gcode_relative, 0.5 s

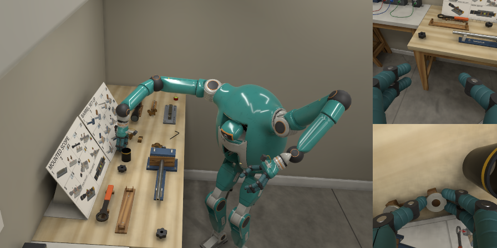R 543 -421 21, 0 0 -100, 87 50 0, 22, tips 0 -20 145, 12 18 145, -12 21 146. L 449 323 202, 68 -47 -57, -58 -82 -1, 71, tips 0 45 145, 12 -44 147, -12 -44 146. Base. Camera 1549 980 1186, -63 -59 -50, -71 70 7

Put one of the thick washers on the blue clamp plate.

T1 G91 G1 X0.1 Y0.1 Z30.2 A0.0 B0.0 C0.0 S8.1
T1 M100 (thumb) 0.0 -5.9 1.6
T1 M100 (index) 0.0 2.5 1.2
T1 M100 (middle) 0.0 3.6 0.6
T2 G91 G1 X0.0 Y0.0 Z0.0 A0.0 B0.0 C0.0 S72.4
